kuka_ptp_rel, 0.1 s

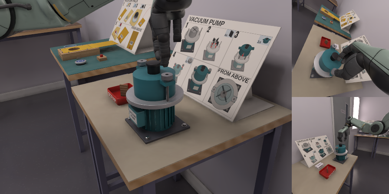R joints 31 42 70 39 -108 -78, 665 -209 233, 0 0 -100, 49 87 0, 34, tips 19 30 149, 31 83 150, 8 83 150, -13 48 79. Torso joints 737. Base. Camera 344 -696 405, 43 79 -44, 86 -50 -6

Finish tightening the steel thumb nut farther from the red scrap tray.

PTP_REL {A1 -0.18, A2 2.43, A3 -5.28, A4 -0.59, A5 -1.31, A6 -6.81}
GRIP(34.5)
